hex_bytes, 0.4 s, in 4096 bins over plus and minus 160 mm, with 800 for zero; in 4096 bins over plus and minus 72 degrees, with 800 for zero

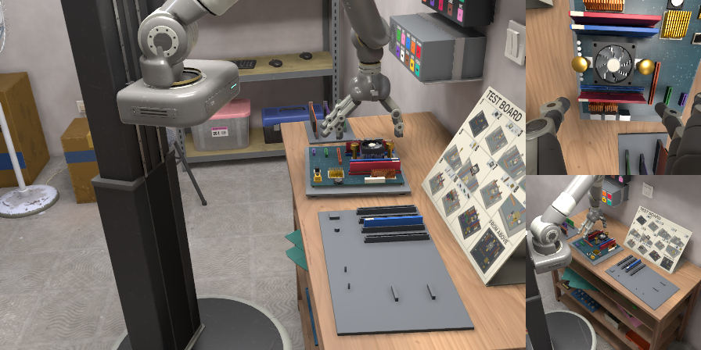R 261 624 1453, 0 100 0, -100 0 7, 144, tips 0 -85 176, 30 125 157, 0 82 178, -30 125 157. Base. Camera 717, -3 46 89, 100 7 0

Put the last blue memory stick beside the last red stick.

94B7F27098008019560F8800800800800800800800800800800800800800800800
